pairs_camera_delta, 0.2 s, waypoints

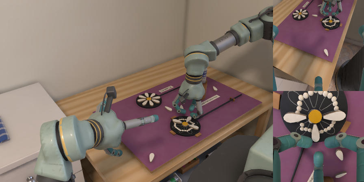R 206 88 971, 1 84 54, -45 -48 75, 24, tips 0 -20 133, 17 10 133, -17 10 132. L -28 88 655, 43 0 90, 88 -23 -42, 142, tips 0 82 147, 71 -41 147, -71 -41 147. Base. Camera 1430, -3 -85 -52

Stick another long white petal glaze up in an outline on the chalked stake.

R: position x=-10 y=-46 z=+15 rotation rx=+4.0 ry=+13.0 rz=+13.0 thumb thumb_x=+0 thumb_y=+0 thumb_z=+0 index index_x=+0 index_y=+0 index_z=+0 middle middle_x=+0 middle_y=+0 middle_z=+0 | L: position x=+0 y=+0 z=+0 | base forward=+0 left=+0 turn_left=+0.0
